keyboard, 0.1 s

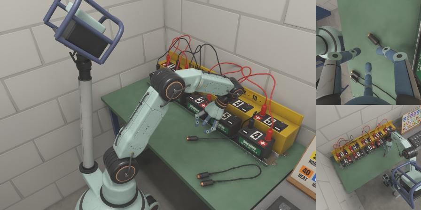R 177 829 899, -49 87 -1, 87 49 0, 43, tips 0 -30 146, 26 15 147, -26 15 147. Base. Camera 949, -3 61 80, 100 5 0

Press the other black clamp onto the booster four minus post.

> a4 f12 w4 e2 j2 x1
